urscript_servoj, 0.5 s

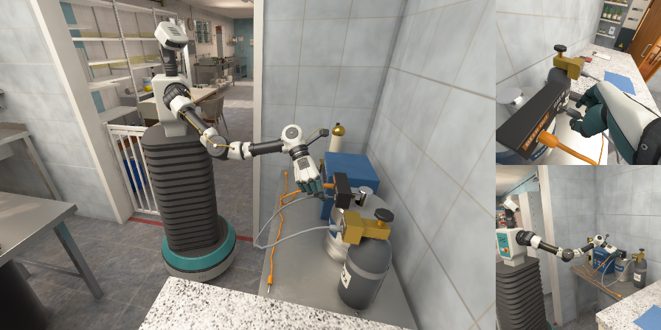R joints 39 47 58 -9 -77 96, 469 -755 267, 39 -29 -87, -38 -91 14, 14, tips 14 27 124, 15 67 125, 7 43 69, -10 41 61, -21 39 55. Torso joints 392. Base. Camera 101 -1275 711, 19 85 -49, 97 -23 -1
servoj([0.6830, 0.8189, 1.0203, -0.1555, -1.3456, 1.6829])
rq_move(219)
set_thumb([0.014, 0.027, 0.124])
set_index([0.015, 0.067, 0.125])
set_middle([0.007, 0.043, 0.069])
set_ring([-0.010, 0.041, 0.061])
set_little([-0.021, 0.039, 0.055])
set_torso([0.392])
set_base([0.000, 0.000, 0.0000])

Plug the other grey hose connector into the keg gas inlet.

servoj([0.5810, 0.8606, 1.1309, -0.0893, -1.3943, 1.7241])
rq_move(222)
set_thumb([0.015, 0.027, 0.124])
set_index([0.015, 0.065, 0.125])
set_middle([0.006, 0.043, 0.074])
set_ring([-0.010, 0.041, 0.065])
set_little([-0.022, 0.039, 0.058])
